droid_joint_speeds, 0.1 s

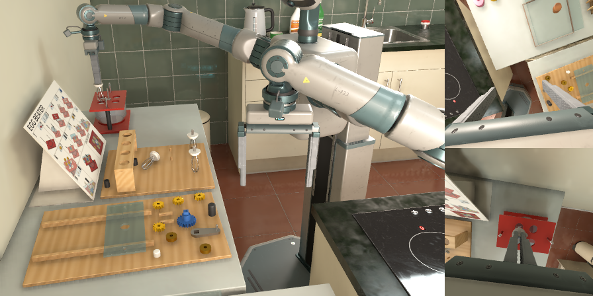R joints 114 55 -110 62 -78 96 19, 661 -571 208, -1 0 -100, -22 -97 0, 7. L joints 130 80 -101 118 110 -111 107, 413 474 264, 0 0 -100, 91 -42 0, 128. Torso joints 663. Base. Camera 807 1164 743, -33 -83 -46, -93 37 -1

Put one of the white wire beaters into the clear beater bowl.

[-0.16, 0.04, 0.00, 0.08, -0.03, -0.18, 0.04, 1.00, 0.00, 0.00, 0.00, 0.00, 0.00, 0.00, 0.00, 0.00, 0.000, 0.000, 0.000, 0.00]
